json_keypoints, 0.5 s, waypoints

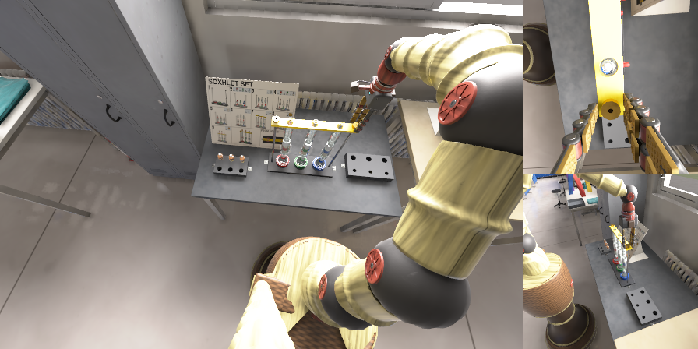R 627 -1 1107, 0 0 -100, 98 17 0, 36. Base. Camera 36 209 1737, 40 12 -91, 29 -96 0
{"arm": {"points": [627.0, -0.2, 1227.2, 599.2, -5.5, 1107.2, 654.8, 4.2, 1107.2]}, "base": [0.0, 0.0, 0.000]}

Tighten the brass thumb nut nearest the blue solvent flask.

{"arm": {"points": [627.5, 0.3, 1226.7, 621.0, -27.6, 1106.8, 634.4, 27.3, 1106.6]}, "base": [-0.1, 0.1, 0.000]}
